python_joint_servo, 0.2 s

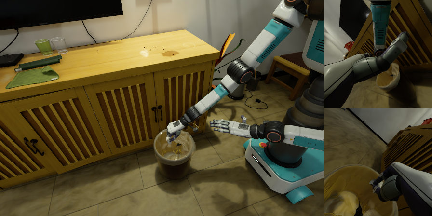R joints 37 7 -8 26 -19 -3 34, 613 -261 307, 17 -2 -98, 98 -11 18, 0, tips 18 45 119, 22 57 122, 5 30 83, -8 25 77, -19 29 76. L joints 6 19 -49 97 3 -16 5, 377 -84 448, 29 -31 -90, -60 67 -43, 93, tips 117 -34 41, 26 -137 95, 4 -146 101, -17 -139 95, -39 -121 81. Torso joints 208. Camera 819 376 1120, -19 -75 -64, -95 29 -6
right.servo_j([0.641, 0.129, -0.141, 0.449, -0.329, -0.061, 0.585])
right.gripper.move(0.000)
right.move_thumb(0.018, 0.045, 0.119)
right.move_index(0.022, 0.057, 0.122)
right.move_middle(0.005, 0.030, 0.083)
right.move_ring(-0.008, 0.025, 0.077)
right.move_little(-0.019, 0.029, 0.076)
left.servo_j([0.105, 0.329, -0.848, 1.691, 0.055, -0.287, 0.081])
left.gripper.move(0.093)
left.move_thumb(0.117, -0.034, 0.041)
left.move_index(0.026, -0.137, 0.095)
left.move_middle(0.004, -0.146, 0.101)
left.move_ring(-0.017, -0.139, 0.095)
left.move_little(-0.039, -0.121, 0.081)
torso.move(0.208)

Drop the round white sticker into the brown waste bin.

right.servo_j([0.644, 0.129, -0.141, 0.445, -0.329, -0.061, 0.585])
right.move_thumb(0.018, 0.050, 0.117)
right.move_index(0.022, 0.055, 0.122)
right.move_middle(0.006, 0.028, 0.083)
right.move_ring(-0.008, 0.025, 0.078)
right.move_little(-0.016, 0.029, 0.075)
left.servo_j([0.106, 0.329, -0.848, 1.690, 0.055, -0.287, 0.082])
left.move_middle(0.005, -0.146, 0.101)
left.move_ring(-0.017, -0.140, 0.095)
